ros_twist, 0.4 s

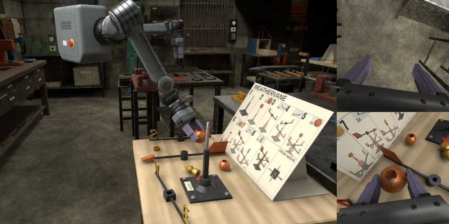R 124 -720 67, 15 -73 -67, -98 -20 0, 57. L 662 -28 295, 3 -7 -100, -42 -91 5, 94. Base. Camera -629 -1384 480, 63 71 -30, 75 -66 1

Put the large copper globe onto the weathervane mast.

right_twist: {linear: {x: -0.096, y: -0.085, z: 0.167}, angular: {x: -0.02, y: 0.01, z: -0.28}}
right_gripper: {position: 0.047}
left_twist: {linear: {x: 0.000, y: 0.000, z: 0.000}, angular: {x: 0.00, y: 0.00, z: 0.00}}
left_gripper: {position: 0.094}
cmd_vel: {linear: {x: 0.000, y: 0.000}, angular: {z: 0.000}}
